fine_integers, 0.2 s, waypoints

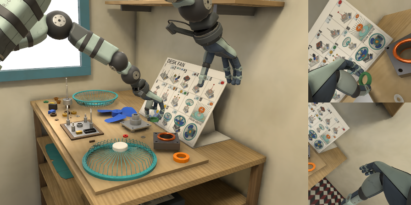R 621 -263 311, 0 0 -100, 100 0 0, 81, tips 13 -10 103, 18 89 104, 3 90 105, -11 90 102. L 687 129 76, 1 0 -100, -100 0 -1, 33, tips 13 -16 104, 20 -61 105, 5 -62 105, -9 -34 51. Base. Camera 122 -782 469, 50 81 -30, 86 -52 4
62082,-26281,31132,-22190,-22196,-5,8060,1253,-1035,10329,1775,8899,10427,330,8963,10528,-1055,8990,10218,68733,12856,7615,-22118,22142,-85,3275,1292,-1604,10427,1996,-6099,10501,513,-6181,10507,-859,-3425,5143,0,0,0

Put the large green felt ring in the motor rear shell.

62031,-26216,31111,-22203,-22209,-6,8060,1251,-1032,10330,1776,8897,10428,329,8961,10529,-1056,8988,10219,65987,16828,9950,-22208,22226,20,2887,1308,-1838,10363,1977,-6016,10458,516,-6209,10532,-860,-3427,5133,-19,15,2
